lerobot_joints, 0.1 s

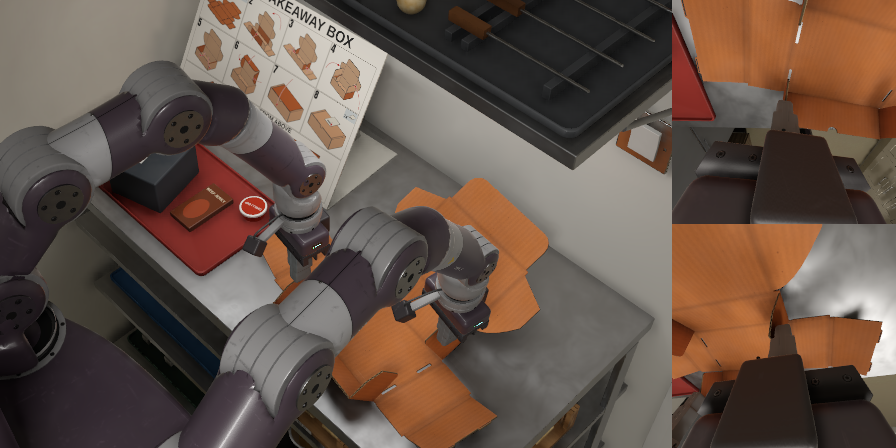R joints -5 56 16 68 10 36 8, 568 -119 69, 7 11 -99, -18 -98 -12, 0. L joints -10 36 33 77 0 34 -1, 483 114 90, -1 0 -100, -18 -98 0, 0. Torso joints 807. Base. Camera -163 -623 1311, 46 47 -75, 71 -70 0
{"right_j1.pos": -5.2, "right_j2.pos": 56.1, "right_j3.pos": 15.8, "right_j4.pos": 68.0, "right_j5.pos": 10.3, "right_j6.pos": 36.0, "right_j7.pos": 7.8, "right_grip.pos": 0, "left_j1.pos": -9.9, "left_j2.pos": 36.2, "left_j3.pos": 33.2, "left_j4.pos": 77.3, "left_j5.pos": 0.3, "left_j6.pos": 34.0, "left_j7.pos": -0.5, "left_grip.pos": 0, "t1.pos": 806.6, "forward.pos": 0.0, "left.pos": 0.0, "turn_left.pos": 0.0}

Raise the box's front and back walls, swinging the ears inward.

{"right_j1.pos": -7.7, "right_j2.pos": 59.6, "right_j3.pos": 13.9, "right_j4.pos": 64.3, "right_j5.pos": 6.7, "right_j6.pos": 38.2, "right_j7.pos": 13.2, "right_grip.pos": 0, "left_j1.pos": -9.9, "left_j2.pos": 37.5, "left_j3.pos": 33.4, "left_j4.pos": 76.7, "left_j5.pos": 0.2, "left_j6.pos": 33.9, "left_j7.pos": -0.5, "left_grip.pos": 0, "t1.pos": 805.9, "forward.pos": 0.1, "left.pos": 0.0, "turn_left.pos": 0.0}
